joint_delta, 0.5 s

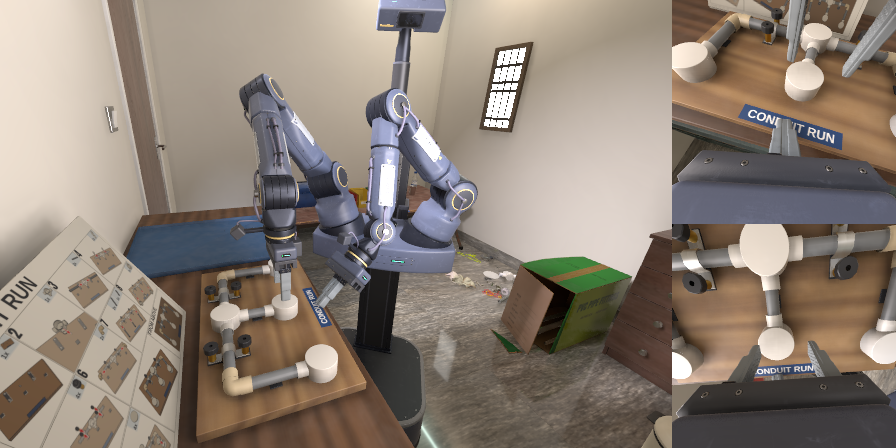R joints 11 36 19 101 -39 54 -94, 471 -200 85, 0 1 -100, -82 -57 0, 67. L joints -65 66 -36 119 -23 -36 33, 435 -112 35, 54 -51 -67, -67 -74 2, 0. Torso joints 533. Base. Camera 1032 40 478, -91 -19 -36, -22 97 4

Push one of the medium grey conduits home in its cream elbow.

R638340509606556490344466 L509513508491493517505500 T499 B500500500
